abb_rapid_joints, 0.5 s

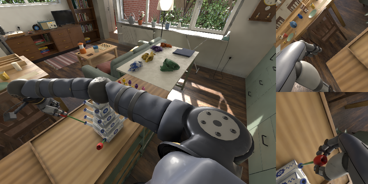R joints 83 -6 -84 39 65 -89 10, 635 -17 229, -34 -50 -80, 76 35 -55, 19, tips 15 28 124, 24 63 125, 6 62 126, -10 42 56, -22 41 51. L joints 81 58 -47 110 69 -98 41, 534 296 454, 0 0 -100, -100 0 0, 96, tips 15 12 123, 21 -106 124, 4 -106 125, -13 -107 122, -28 -104 102. Torso joints 830. Base. Head -46 43. Camera 108 -58 706, 51 -53 -68, -72 -70 0
T_ROB_R: MoveAbsJ [83.3,-6.0,-83.9,38.5,65.3,-89.0,9.5], vmax, fine, tool0;
T_ROB_R: g_MoveTo 19.4;
T_ROB_R: Set_thumb [14.9,27.7,124.5];
T_ROB_R: Set_index [23.9,62.5,125.1];
T_ROB_R: Set_middle [5.9,61.7,125.7];
T_ROB_R: Set_ring [-10.0,42.3,56.2];
T_ROB_R: Set_little [-21.7,41.4,51.3];
T_ROB_L: MoveAbsJ [80.6,58.3,-47.4,109.6,69.0,-98.0,41.0], vmax, fine, tool0;
T_ROB_L: g_MoveTo 96.0;
T_ROB_L: Set_thumb [15.1,12.0,123.1];
T_ROB_L: Set_index [21.1,-105.6,124.2];
T_ROB_L: Set_middle [4.0,-106.2,125.3];
T_ROB_L: Set_ring [-12.5,-106.9,121.5];
T_ROB_L: Set_little [-28.1,-104.4,102.2];
Set_torso [829.6];
Set_base [0.0,0.0,0.0];
Set_head [-45.8,43.0];

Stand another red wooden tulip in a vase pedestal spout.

T_ROB_R: MoveAbsJ [80.1,-1.0,-84.6,46.9,63.6,-88.4,13.3], vmax, fine, tool0;
T_ROB_R: g_MoveTo 4.9;
T_ROB_R: Set_thumb [16.0,46.4,118.6];
T_ROB_R: Set_index [22.4,54.7,122.6];
T_ROB_R: Set_middle [5.7,50.8,120.9];
T_ROB_R: Set_ring [-10.5,41.9,56.5];
T_ROB_R: Set_little [-21.3,41.3,51.3];
T_ROB_L: MoveAbsJ [80.6,58.4,-47.4,109.6,69.1,-97.9,40.9], vmax, fine, tool0;
Set_base [0.2,0.0,0.0];
Set_head [-45.7,43.0];
